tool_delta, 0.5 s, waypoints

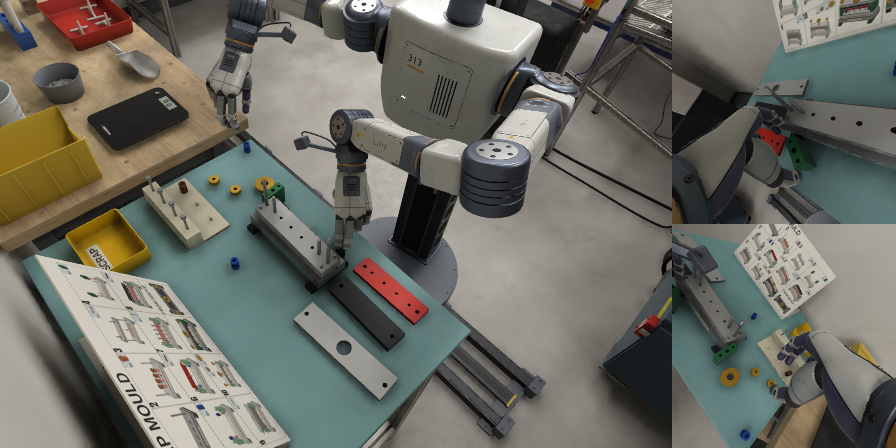R -185 646 791, -1 100 0, -38 0 -92, 40, tips 15 19 124, 24 74 126, 6 75 125, -10 40 66, -21 39 59. L 48 779 588, 0 100 -1, -4 1 100, 68, tips 15 -5 124, 24 -88 126, 7 -88 125, -10 -40 66, -21 -39 59. Base. Camera 1709, 4 79 61, 100 -5 0

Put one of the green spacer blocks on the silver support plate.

R500500500500500500499t500500500m500501500r500500500l501500500 L502501522499500500499t500500500i500500500m500500500r500500500l500500500 B500500500
